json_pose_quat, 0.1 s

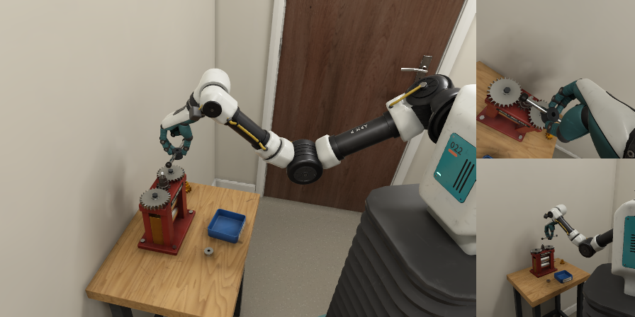R 609 -360 284, 0 -1 -100, 94 -35 0, 20, tips 15 28 124, 24 64 125, 6 61 125, -10 41 57, -22 41 52. Base. Camera 580 413 789, -15 -81 -57, -99 16 4
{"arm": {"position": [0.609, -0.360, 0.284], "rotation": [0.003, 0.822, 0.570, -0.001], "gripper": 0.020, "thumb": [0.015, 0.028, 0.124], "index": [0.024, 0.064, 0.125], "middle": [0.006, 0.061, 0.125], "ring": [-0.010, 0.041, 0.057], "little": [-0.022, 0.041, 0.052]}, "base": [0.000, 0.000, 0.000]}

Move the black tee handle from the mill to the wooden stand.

{"arm": {"position": [0.564, -0.391, 0.278], "rotation": [0.001, 0.822, 0.570, -0.002], "gripper": 0.005, "thumb": [0.017, 0.048, 0.118], "index": [0.022, 0.053, 0.121], "middle": [0.005, 0.053, 0.121], "little": [-0.022, 0.041, 0.051]}}
